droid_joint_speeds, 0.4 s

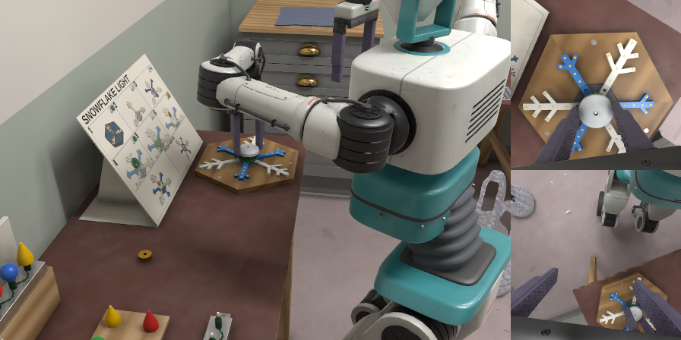R joints -18 138 48 122 -42 81 -124, 316 -196 1072, 0 0 -100, 0 100 0, 128. L joints 93 3 -99 67 -83 83 40, 510 -23 859, 0 0 -100, -39 -92 0, 55. Torso joints 314. Base. Camera -301 938 1529, 55 -67 -51, -77 -63 0

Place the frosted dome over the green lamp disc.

[0.00, 0.00, 0.00, 0.00, 0.00, 0.00, 0.00, 0.00, 0.00, 0.01, 0.00, 0.01, 0.00, 0.00, 0.00, 0.64, 0.000, 0.000, 0.000, 0.000]
